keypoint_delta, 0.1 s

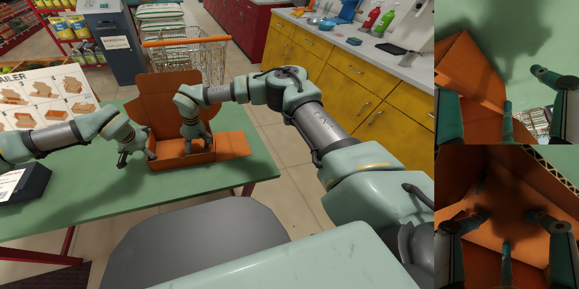R -92 532 426, -1 100 0, -98 -1 -22, 74, tips 0 -45 147, 39 23 147, -39 23 147. L -290 501 396, -6 92 38, -94 8 -34, 93, tips 0 54 146, 47 -29 146, -48 -25 146. Base. Camera 550, 0 77 64, 100 0 0

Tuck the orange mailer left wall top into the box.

R501511500507498502498501499t500499500i499498501m498502501 L507502498500498497488500503t500500500i491533496m507475498 B500500500
